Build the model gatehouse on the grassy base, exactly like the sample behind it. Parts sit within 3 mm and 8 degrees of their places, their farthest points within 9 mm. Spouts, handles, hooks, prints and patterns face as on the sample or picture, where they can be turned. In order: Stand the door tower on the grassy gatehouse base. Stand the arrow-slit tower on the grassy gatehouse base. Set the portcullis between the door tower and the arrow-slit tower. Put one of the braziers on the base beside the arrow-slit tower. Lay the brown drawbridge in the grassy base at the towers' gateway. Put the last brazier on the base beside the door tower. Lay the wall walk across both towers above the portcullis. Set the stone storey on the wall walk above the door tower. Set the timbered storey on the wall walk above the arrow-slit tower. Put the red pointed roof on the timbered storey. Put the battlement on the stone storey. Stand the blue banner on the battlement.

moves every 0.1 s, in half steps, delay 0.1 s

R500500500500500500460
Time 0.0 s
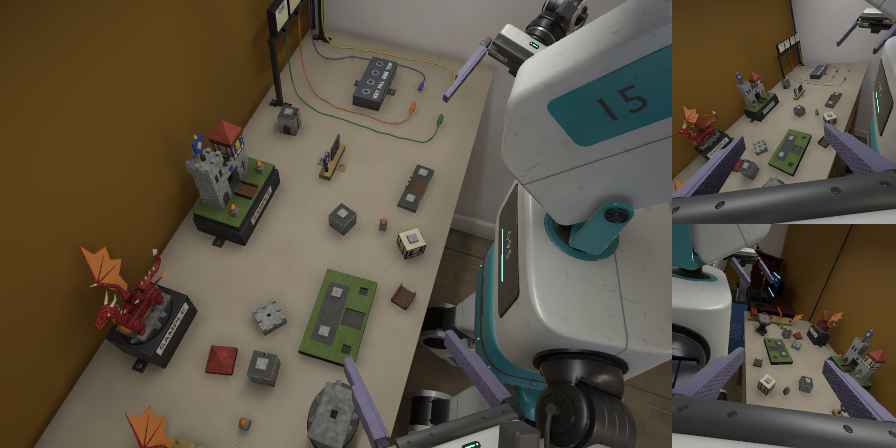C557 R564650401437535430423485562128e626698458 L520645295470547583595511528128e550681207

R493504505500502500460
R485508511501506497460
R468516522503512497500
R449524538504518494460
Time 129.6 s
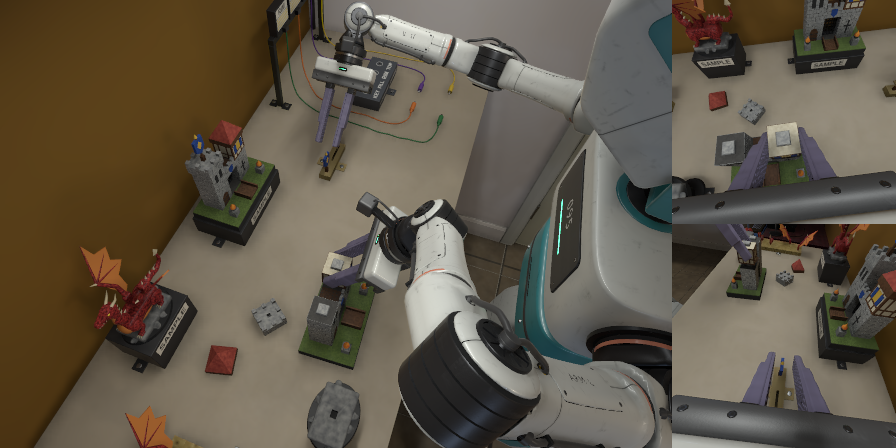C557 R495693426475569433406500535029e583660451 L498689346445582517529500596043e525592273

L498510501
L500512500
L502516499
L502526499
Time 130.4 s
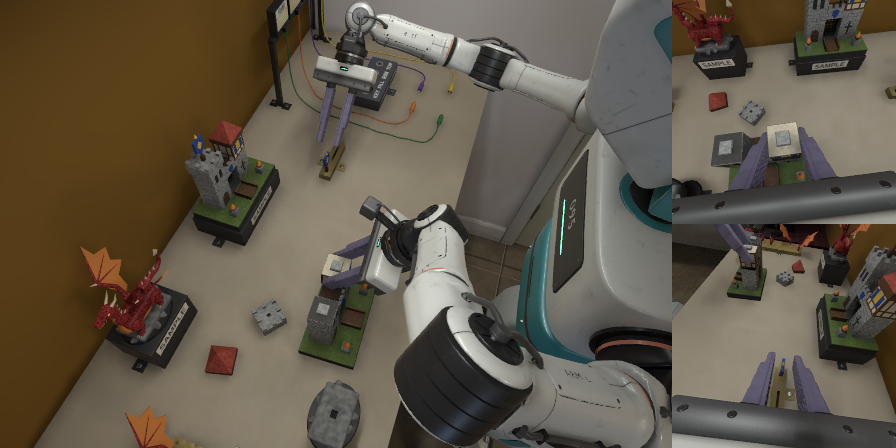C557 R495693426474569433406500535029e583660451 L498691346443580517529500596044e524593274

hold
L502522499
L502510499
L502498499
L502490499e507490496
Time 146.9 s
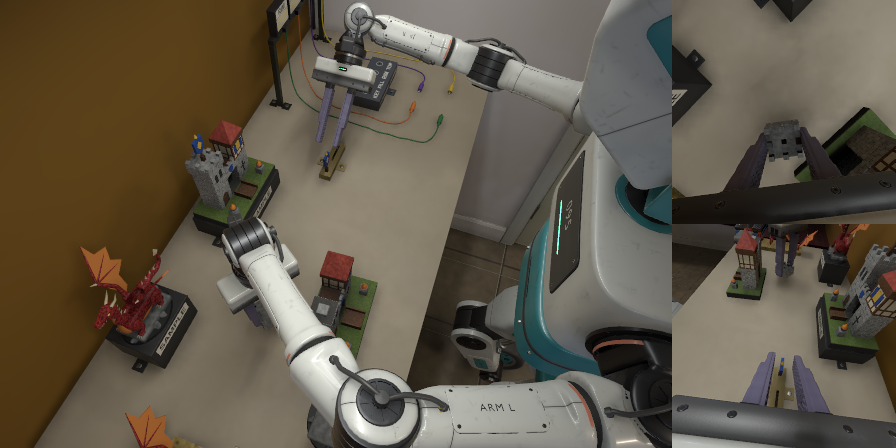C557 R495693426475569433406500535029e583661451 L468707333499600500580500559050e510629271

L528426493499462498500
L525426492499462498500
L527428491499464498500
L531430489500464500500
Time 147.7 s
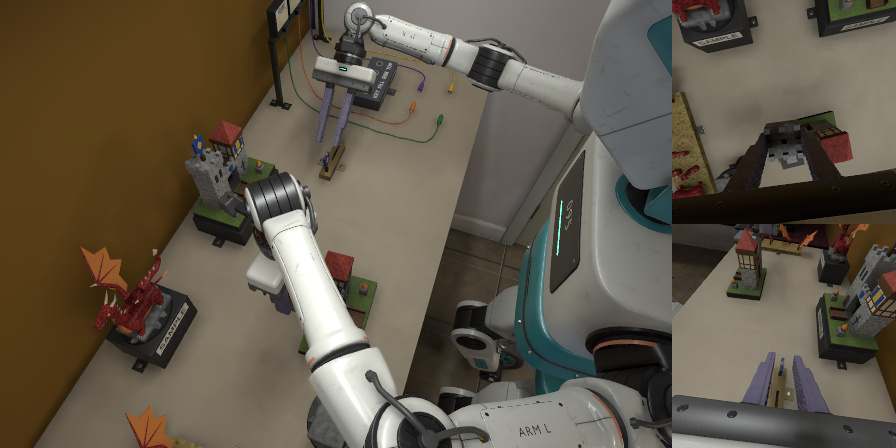C557 R495693426475569433406500535029e583661451 L483678329499600500537500593050e515613261

L549524485501492497500e508502470
L530520492e503506482
L514512496e500504493
hold
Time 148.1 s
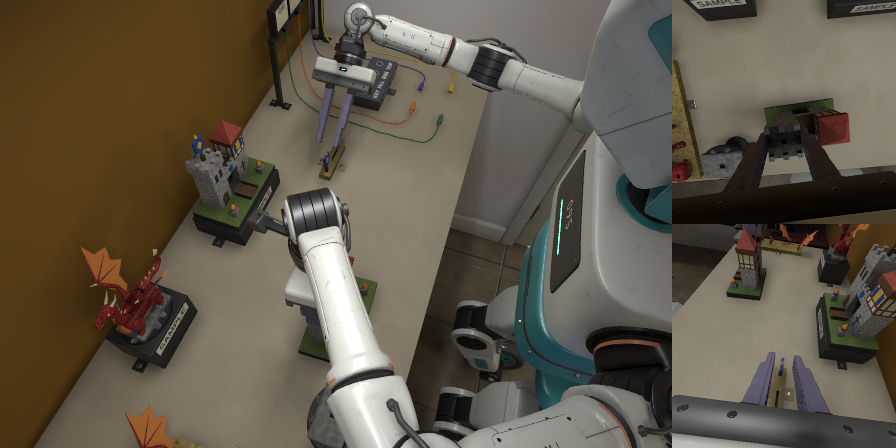C557 R495693426475569433406500535029e583661451 L493681325500600500530500595050e517613254

hold
hold
L500504500
L500508500
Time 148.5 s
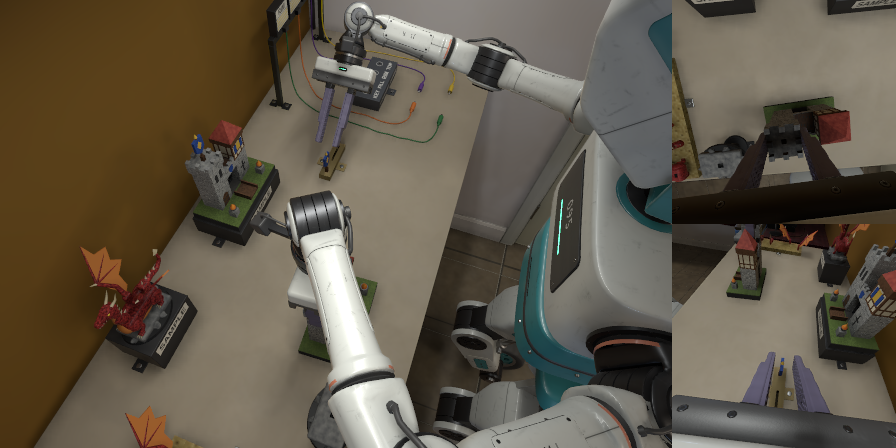C557 R495693426475569433406500535029e583661451 L494682325500600500530500595050e517613254

L500510500
L500510500
L500512500
L500514500
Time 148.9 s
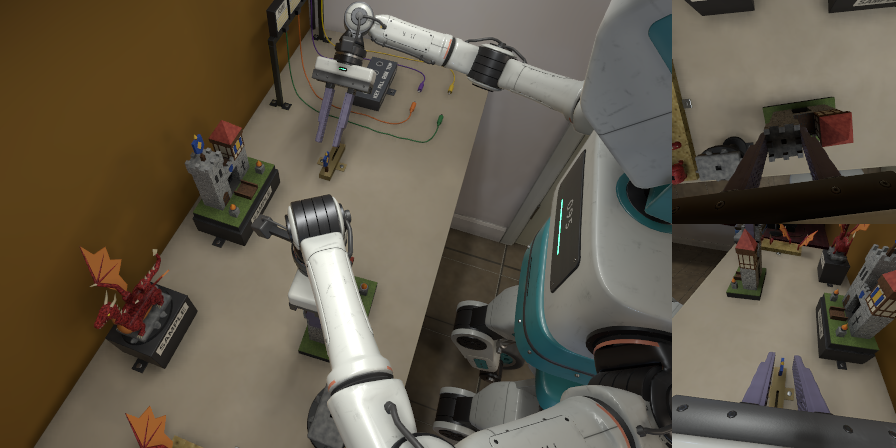C557 R495693426475569433406500535029e583661451 L494685325500600500530500595050e517614254

L500518500
L500522500
L500520500500500500500
hold
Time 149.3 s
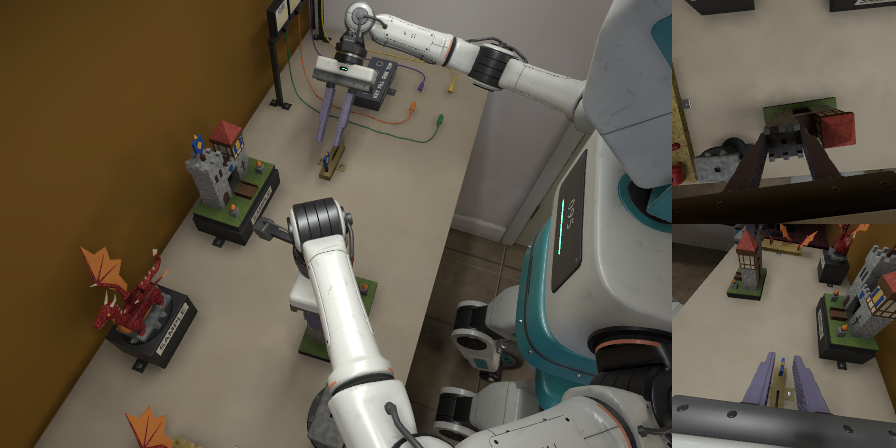C557 R495693426474569433406500535029e583660451 L494686325500600500530500595050e516614254

hold
hold
R495514496 L500510500
R493530492 L500502500500500500514
R492548486 L500500500
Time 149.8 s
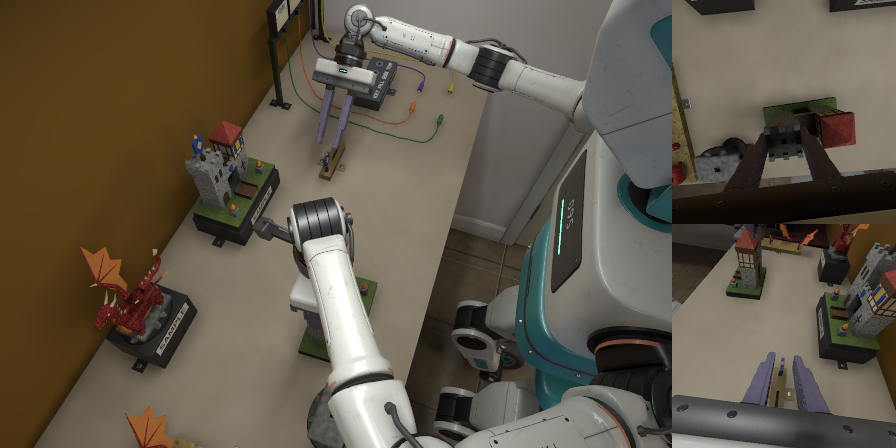C557 R494695426475569433406500535029e583661451 L494686325500600500530500595050e516614254

R491554484 L500498500
R492550486 L500488500
R494536490498500501471 L500474500
R499518494 L498452497501500502500
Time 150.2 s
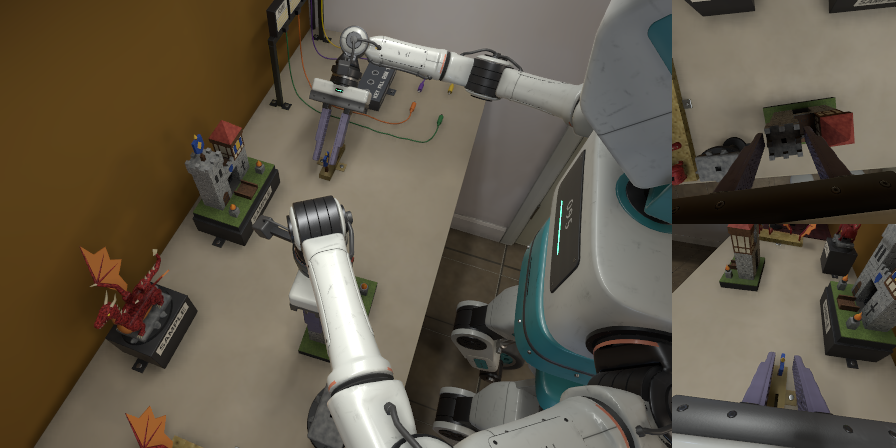C557 R493706423475569432406500535029e582665449 L494684325500600500530500595064e517614253

R499504498 L495436491503502505500
L487436478505504513500
L480450463506506522500
L474476452510508529500
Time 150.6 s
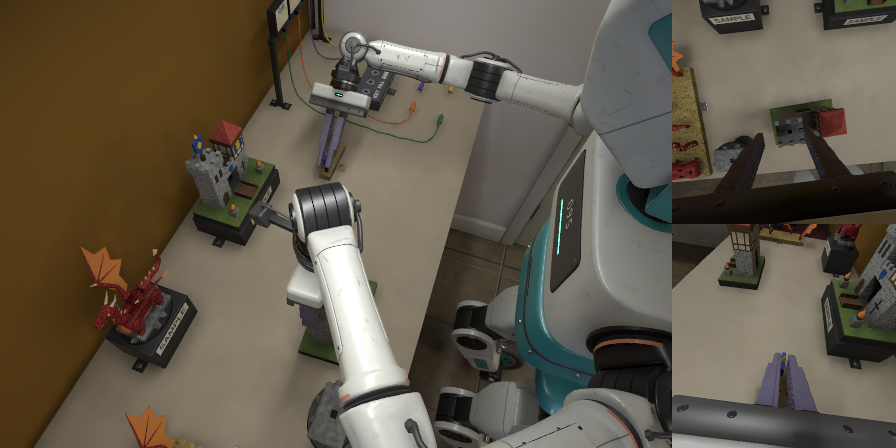C557 R493707422475569432406500535005e582666448 L492671322492600503532500595064e519610250

L472500449511508531500
L470518446511508531500
L471526447511508531500e544536418
L472528449511508531500
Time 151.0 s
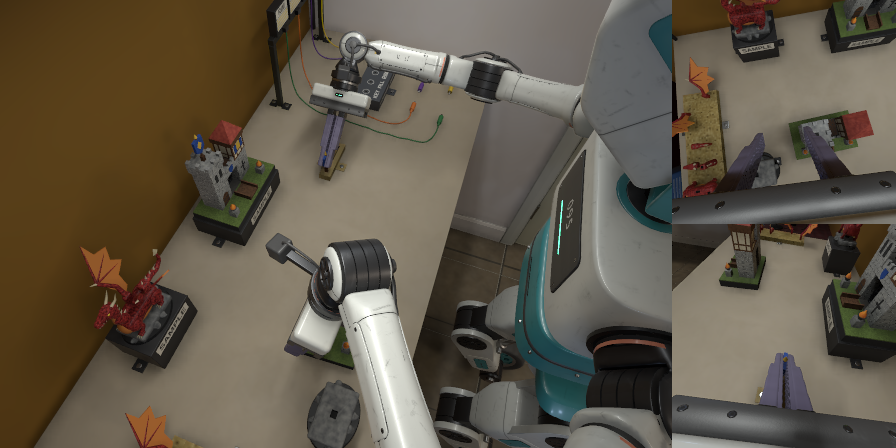C557 R493707422475569432406501535004e582666448 L486672310470595513538500593064e527614232

L472526449513508530500
L472528449515508529500
L473528451513508530500
L477524453513506530500
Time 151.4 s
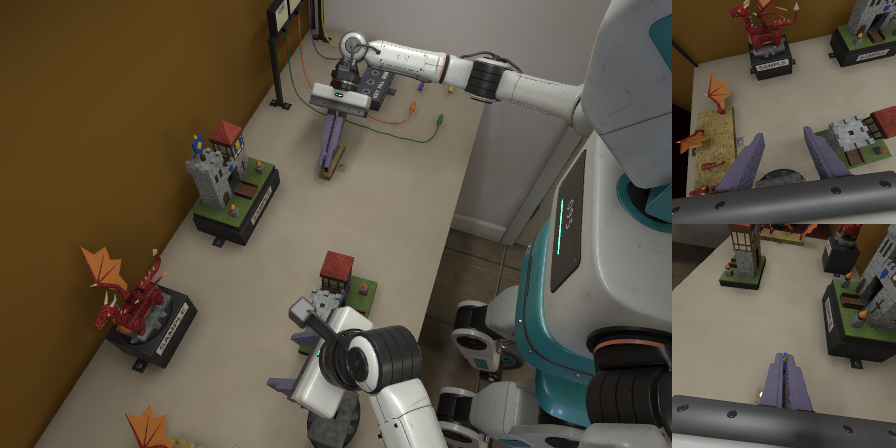C557 R493707422475569432406501535004e582666448 L480678299450583524544500590064e539625215

L479522457513506525500
L483516468510506517500
L491510480506504510500
L495506491503500505500
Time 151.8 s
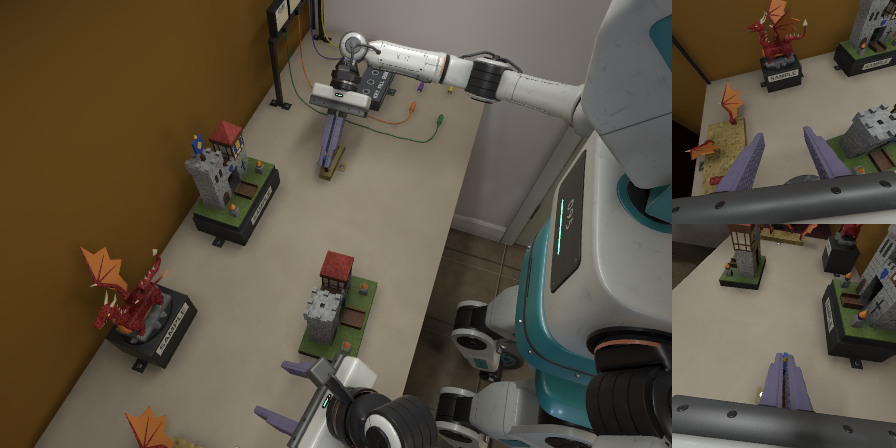C557 R493707422475569432406501535004e582666448 L476682291439572533548500588064e555637205

hold
L500500500
hold
R497498502
R497490502
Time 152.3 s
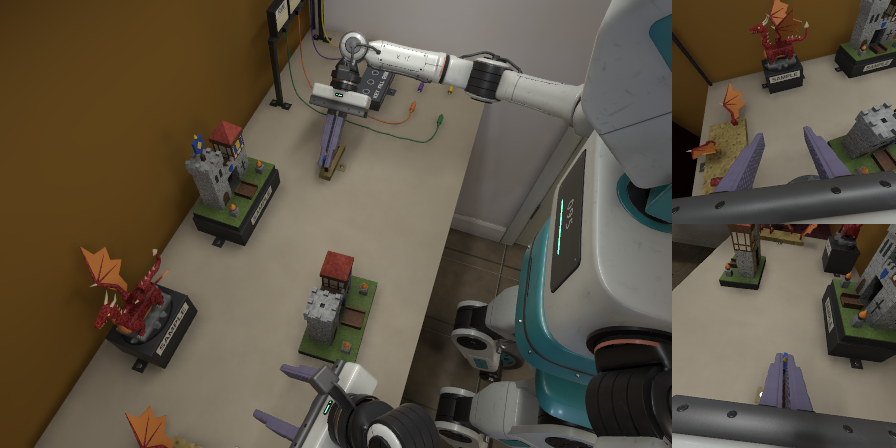C557 R493707422475569432406501535004e582666448 L475682290438571534547500588064e557638204

R497478502
R497464502
R497456495
R496452470
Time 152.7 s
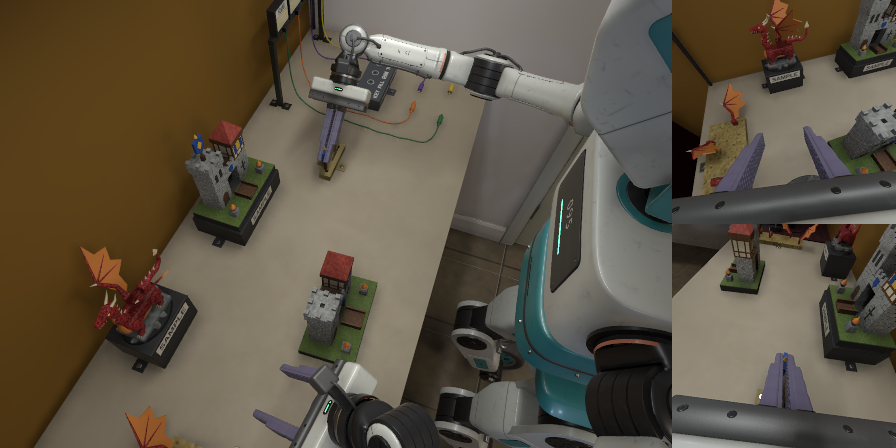C557 R492702422475569432406500535004e582665448 L475682290438571534547500588064e557638204

R493448441
R489452418500498500500
R488462405
R488466400500498500500
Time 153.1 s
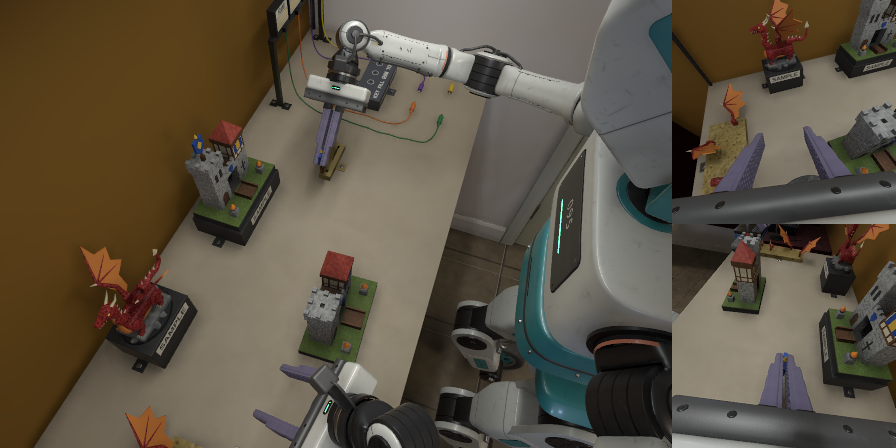C557 R491692408475569432406500535004e581663448 L475682290438571534547500588064e557638204

R488466400
R488464400498498501500e467502471
R487464399498498501500
R487464399500498500500
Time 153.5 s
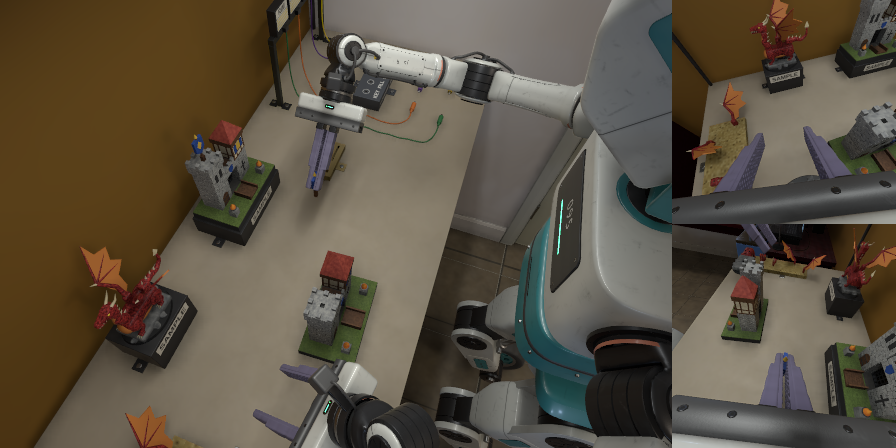C557 R488684386476569432406500533004e575663444 L475682290438571534547500588064e557638204

R488464400500498500500
R488464400
R488464400498498501500
R486466401
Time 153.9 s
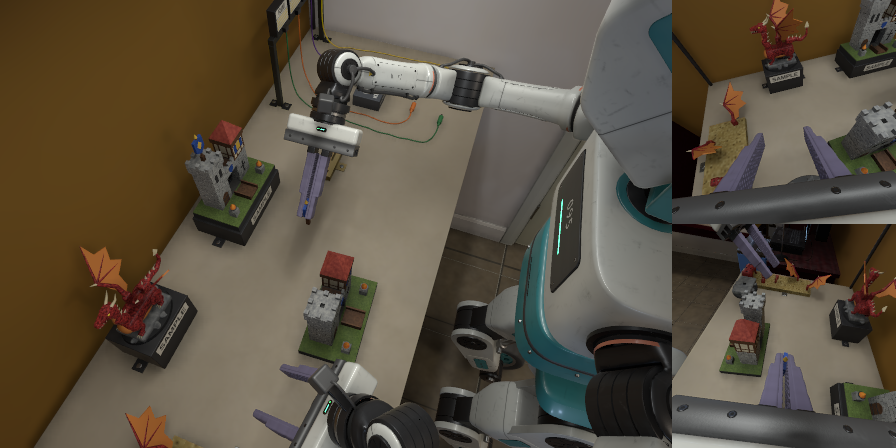C557 R485676364477569432405500532004e566660435 L475682290438571534547500588064e557638204

R486466401500498500500
R488464400500498500500
R490464401
R501474407
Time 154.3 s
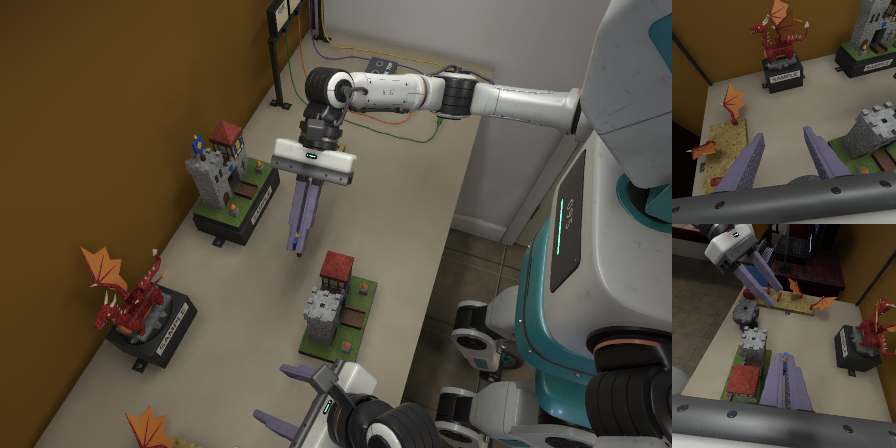C557 R482668342478569431405500530004e557655423 L475682290438571534547500588064e557638204

R514484413499498503500
R535500430
R549514450
R545518471499500498500e508528505
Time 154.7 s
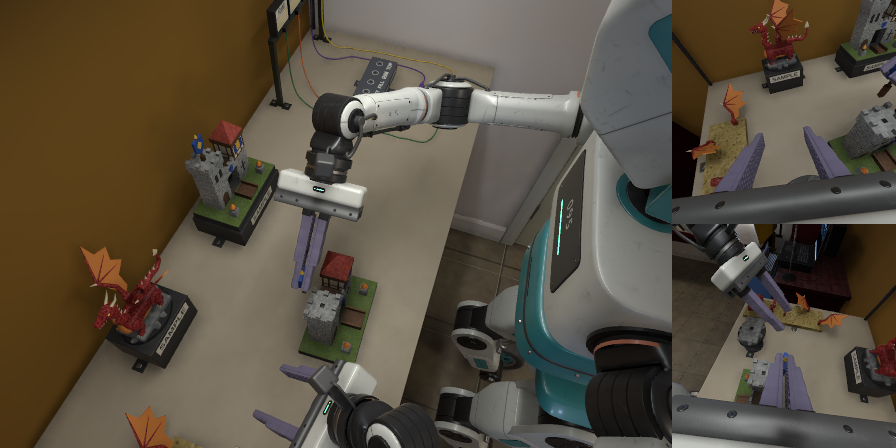C557 R487667325478569431405499530004e553652415 L475682290438571534547500588064e557638204

R531514486
R516508495
hold
hold
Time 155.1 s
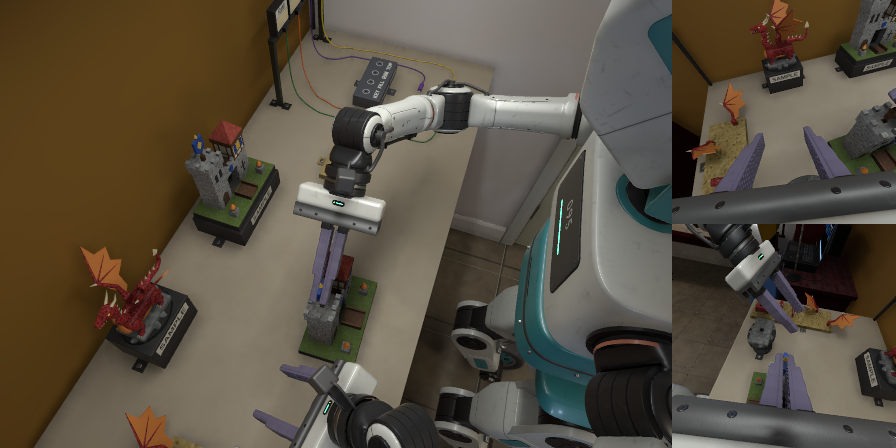C557 R493669322478569431405500530004e554657416 L475682290438571534547500588064e557638204

hold
R500504500
R500508500
R500512500
R500512500
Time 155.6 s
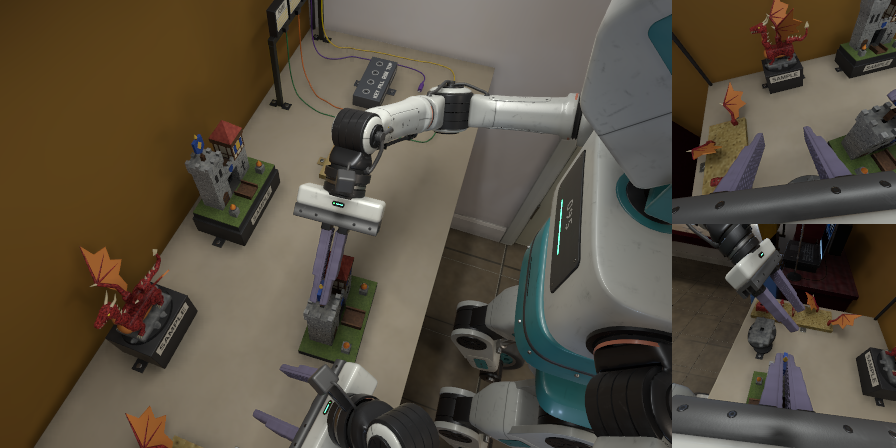C557 R493670322479569431404500530004e554657416 L475682290438571534547500588064e557638204

R500514500
R500514500500502500500
R500516500
R500518500500500500500
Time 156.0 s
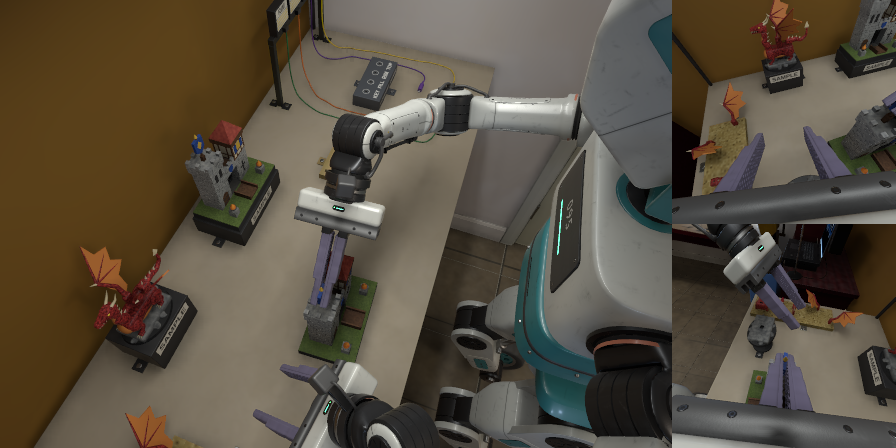C557 R493673322478569431405500530004e555659417 L475682290438571534547500588064e557638204

hold
hold
hold
R498520501
R498526501
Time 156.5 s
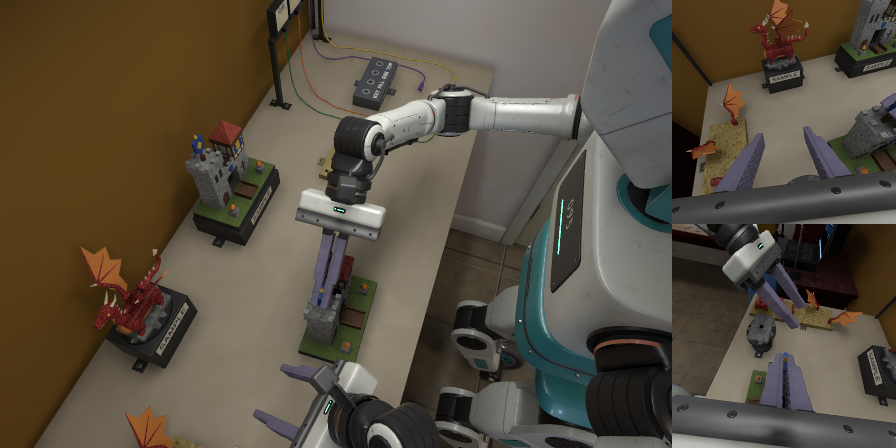C557 R493673322478569431405500530004e555660417 L476682290438571534547500588064e557638204

R498536501
R498546501
R498554501
R498560501
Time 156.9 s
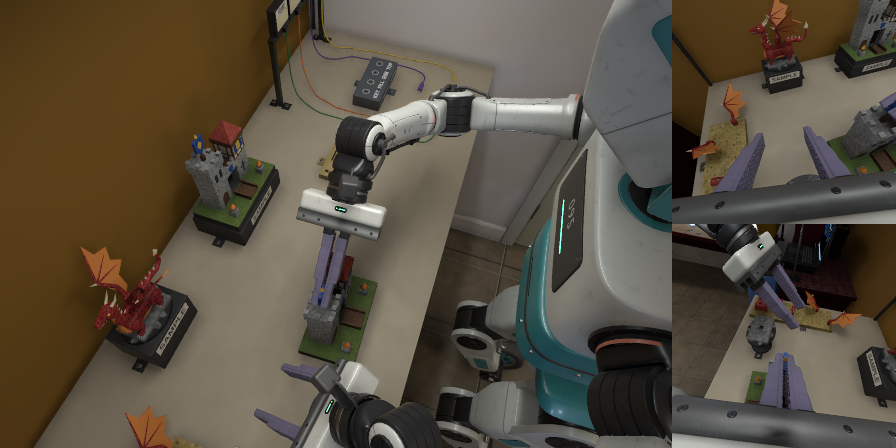C557 R493673322477567429405499530004e556661418 L476682290437570534547500588064e557638204

hold
hold
hold
R498528501
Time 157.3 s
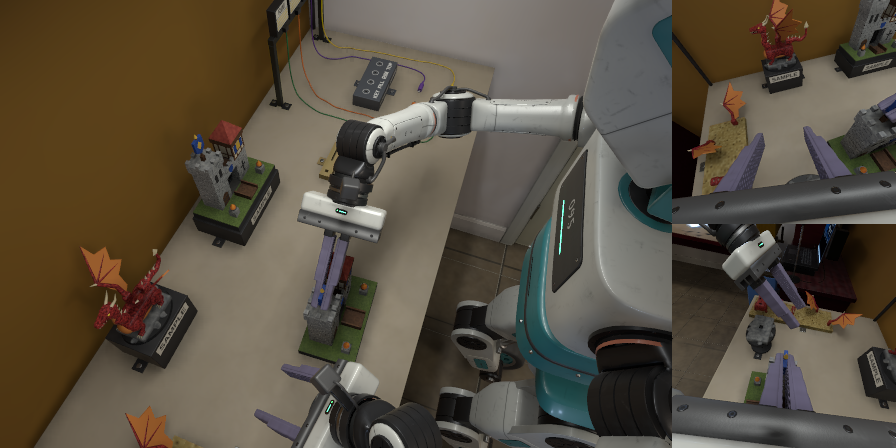C557 R493675322476566429405498530004e557662418 L476682290438570534547500588064e557638204

R498510501508500493514
R499504503
hold
hold
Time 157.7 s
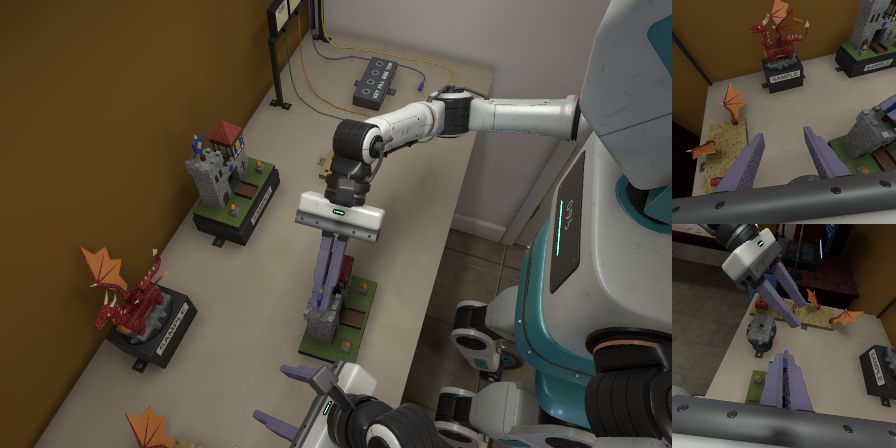C557 R493675322478568430405500530004e556661417 L475682290438571534547500588064e557638204

hold
hold
R500498500
R501490502
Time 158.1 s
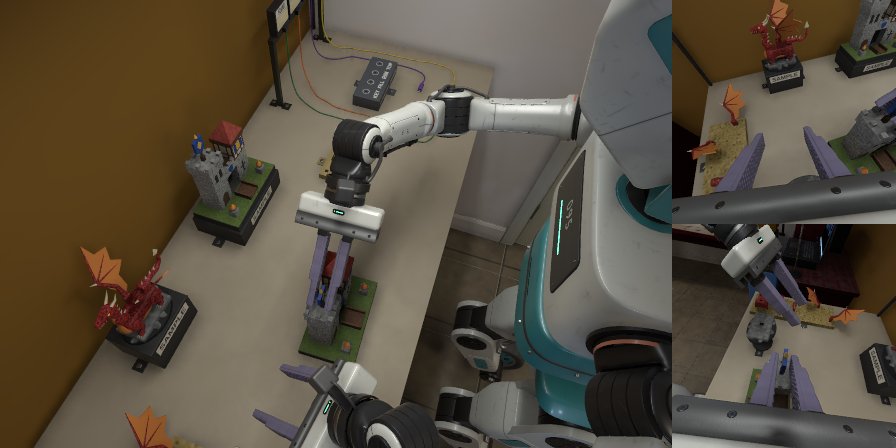C557 R493675322478569431405500530018e556660417 L475682290438571534547500588064e557638204

R501478506
R504460511
R504442514500500500521
R502426508
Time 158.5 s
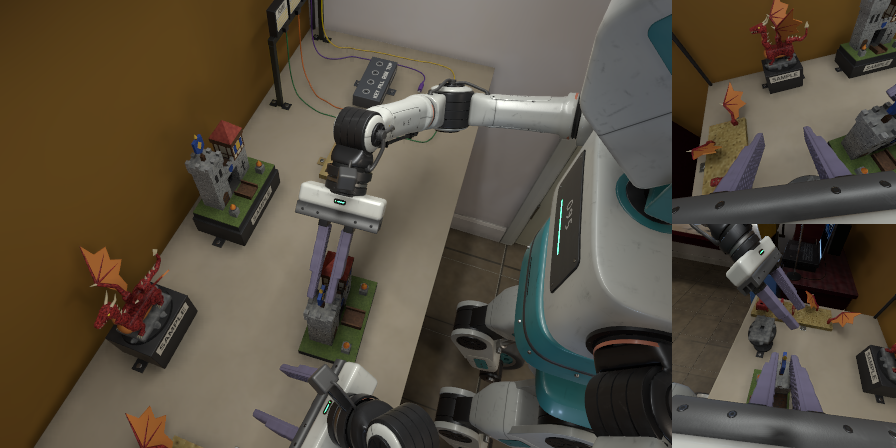C557 R494669324478569431405500530018e555658418 L475682290438571534547500588064e557638204

R502418499
R499422491
R496432486
R496450486
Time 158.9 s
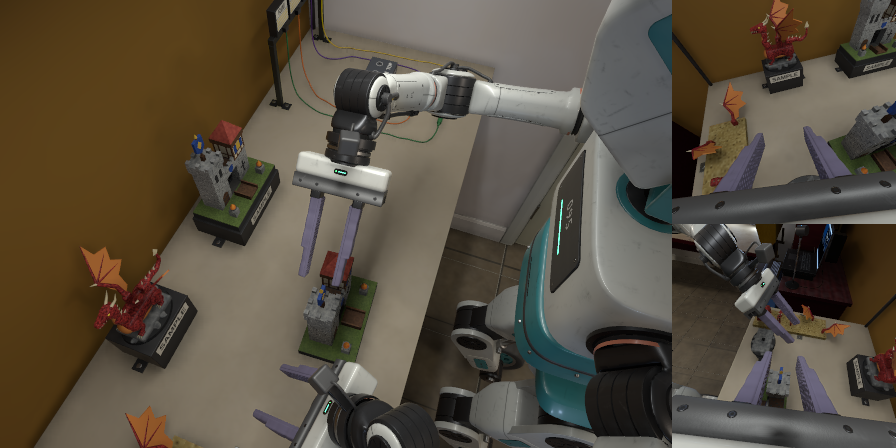C557 R494652323479569431405500530039e552647416 L475682290438571534547500588064e557638204

R498470492
R498488497
hold
hold
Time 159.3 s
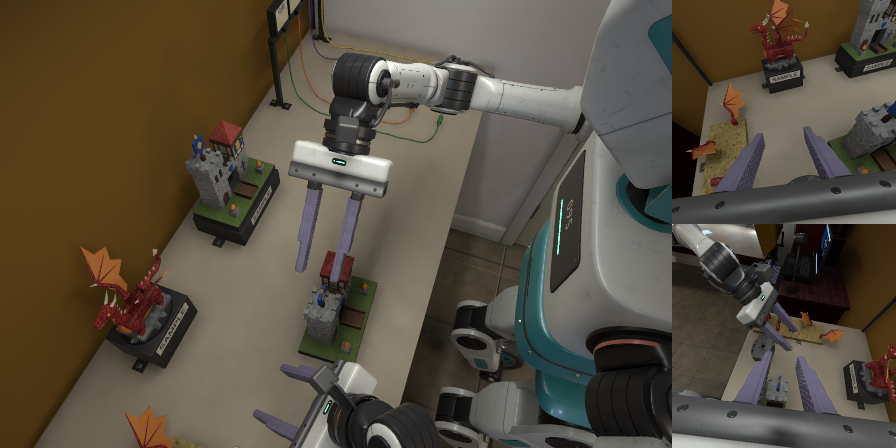C557 R493646322479569431405500530039e551641413 L475682290438571534547500588064e557638204

hold
hold
hold
hold
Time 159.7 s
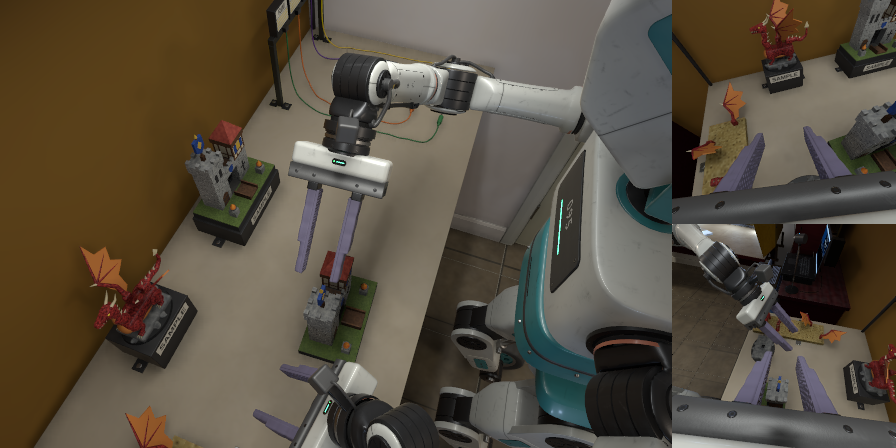C557 R493646322478569431405500530039e551641413 L475682290438571534547500588064e557638204

hold
hold
hold
hold
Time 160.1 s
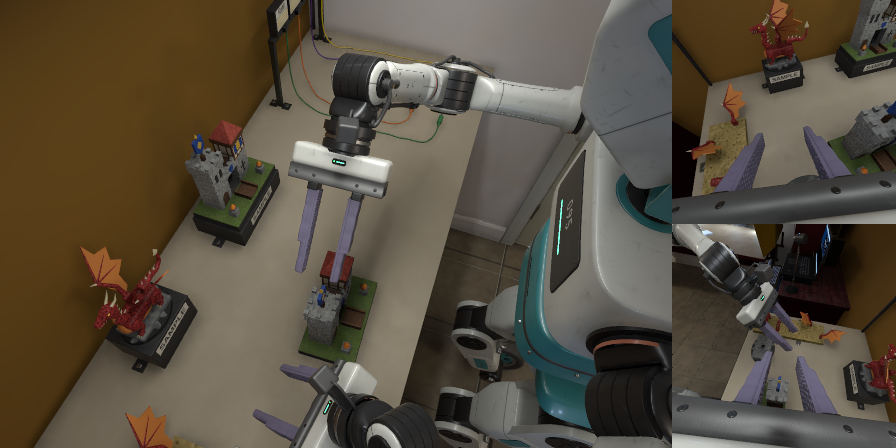C557 R493646322478569431405500530039e551641413 L475682290438571534547500588064e557638204

done
